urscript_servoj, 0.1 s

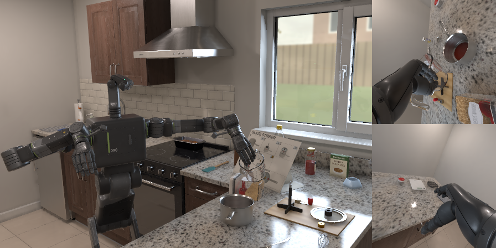R joints 79 62 -58 130 43 -88 85, 479 -238 304, 44 16 -88, 86 -37 36, 96, tips 15 -12 123, 21 106 124, 4 106 125, -13 107 122, -28 104 102. L joints 79 79 -66 96 76 -64 -19, 497 496 226, 17 39 -91, -88 47 3, 0, tips 15 -46 122, 20 -63 125, 4 -57 126, -13 -58 120, -27 -62 110. Torso joints 377. Base. Camera 1817 -511 744, -87 45 -19, 46 89 -3
servoj([1.3841, 1.0781, -1.0158, 2.2743, 0.7571, -1.5288, 1.4919]) # right
rq_move(0) # right
set_thumb([0.015, -0.012, 0.123]) # right
set_index([0.021, 0.106, 0.124]) # right
set_middle([0.004, 0.106, 0.125]) # right
set_ring([-0.013, 0.107, 0.122]) # right
set_little([-0.028, 0.104, 0.102]) # right
servoj([1.3869, 1.3873, -1.1513, 1.6771, 1.3220, -1.1136, -0.3365]) # left
rq_move(255) # left
set_thumb([0.015, -0.046, 0.122]) # left
set_index([0.020, -0.063, 0.125]) # left
set_middle([0.004, -0.057, 0.126]) # left
set_ring([-0.013, -0.058, 0.120]) # left
set_little([-0.027, -0.062, 0.110]) # left
set_torso([0.377])
set_base([0.000, 0.000, 0.0000])

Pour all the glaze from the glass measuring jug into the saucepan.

servoj([1.3837, 1.0791, -1.0157, 2.2753, 0.7570, -1.5286, 1.4922]) # right
servoj([1.3690, 1.4548, -1.1399, 1.7729, 1.2654, -1.0774, -0.1118]) # left
set_thumb([0.013, -0.071, 0.108]) # left
set_index([0.020, -0.049, 0.120]) # left
set_middle([0.004, -0.047, 0.121]) # left
set_ring([-0.013, -0.055, 0.119]) # left
set_little([-0.027, -0.058, 0.109]) # left
